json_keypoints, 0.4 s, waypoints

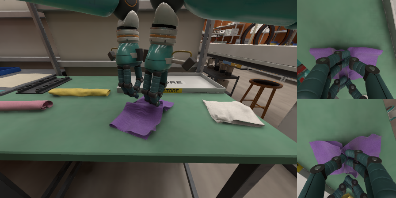R 473 -20 54, 2 7 -100, -84 54 3, 0, tips 0 -8 144, 12 6 145, -12 4 146. L 516 48 55, -9 -4 -100, 84 -54 -5, 0, tips 0 3 145, 12 0 146, -12 0 146. Base. Head 0 29. Camera 199 0 206, 88 0 -48, 0 -100 0
{"right": {"points": [470.9, -29.0, 173.6, 481.2, -25.6, 53.7, 464.4, -14.8, 54.2], "thumb": [0.0, -7.5, 144.4], "index": [11.5, 5.7, 144.7], "middle": [-11.5, 3.5, 145.7]}, "left": {"points": [526.9, 53.2, 174.2, 524.6, 42.9, 54.3, 507.9, 53.7, 55.3], "thumb": [0.0, 2.8, 144.7], "index": [11.5, -0.1, 145.7], "middle": [-11.5, 0.0, 146.3]}, "base": [0.0, 0.0, 0.000], "head": [-0.001, 0.499]}

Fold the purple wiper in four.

{"right": {"points": [471.5, -29.0, 176.5, 481.6, -25.7, 56.5, 464.7, -14.9, 57.1], "thumb": [0.0, 2.6, 139.4], "index": [11.5, 0.9, 142.6], "middle": [-11.5, -5.2, 141.7]}, "left": {"points": [527.5, 53.5, 176.9, 524.8, 42.9, 57.0, 508.1, 53.8, 58.1], "thumb": [0.0, 4.0, 144.1], "index": [11.5, -3.2, 145.8], "middle": [-11.5, -4.0, 146.2]}, "base": [-0.4, 0.2, 0.000], "head": [0.000, 0.496]}
